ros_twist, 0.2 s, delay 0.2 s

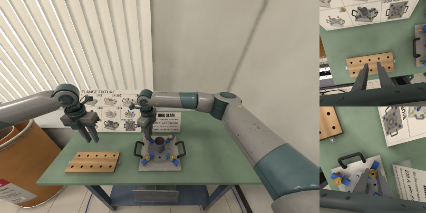R 572 68 229, 0 0 -100, 91 -42 0, 26. L 485 342 296, 0 0 -100, 0 -100 0, 29. Base. Head 0 35. Camera 144 3 749, 81 0 -58, 0 -100 0

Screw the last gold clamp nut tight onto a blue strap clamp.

right_twist: {linear: {x: -0.001, y: 0.000, z: -0.019}, angular: {x: 0.00, y: 0.00, z: 0.00}}
right_gripper: {position: 0.000}
left_twist: {linear: {x: 0.000, y: 0.000, z: 0.000}, angular: {x: 0.00, y: 0.00, z: 0.00}}
left_gripper: {position: 0.029}
cmd_vel: {linear: {x: 0.000, y: 0.000}, angular: {z: 0.00}}
head: {pan: 0.00, tilt: 0.00}
